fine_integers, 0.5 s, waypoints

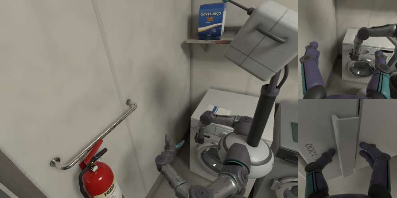R 317 -344 756, 15 -93 -34, -7 33 -94, 37, tips 0 -24 96, 8 24 97, -8 24 97. L 332 147 1125, 12 -99 -7, -99 -12 -3, 83, tips 0 50 96, 8 -49 97, -8 -49 97. Camera 38 680 1803, 53 -65 -54, -82 -56 -13
31721,-34351,75563,-2203,24922,-17501,3665,0,-2406,9604,760,2389,9720,-760,2388,9720,33169,14669,112542,13412,-12207,12814,8320,0,5004,9598,760,-4936,9670,-760,-4936,9670

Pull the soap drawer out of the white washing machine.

31719,-34349,75559,-2203,24922,-17502,890,0,-1494,9609,760,1388,9726,-760,1386,9726,33169,14673,112537,13411,-12209,12816,8320,0,5004,9598,760,-4936,9670,-760,-4936,9670
